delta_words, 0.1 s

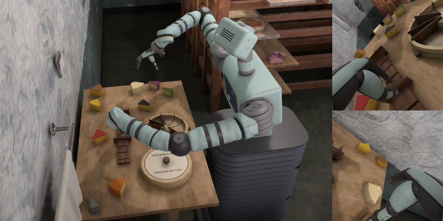R -115 902 1493, 0 100 0, -98 0 21, 81, tips 13 -10 103, 18 89 104, 3 90 105. L -215 1024 1117, 1 100 0, 12 0 -99, 7, tips 13 -25 105, 13 -53 106, 5 -36 62. Base. Camera 1098, -1 62 78, 100 2 0

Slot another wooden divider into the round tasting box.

R right 0 L left 1 down 17 tipleft 1 open 1t500500500i500500500m500500500 B500500500
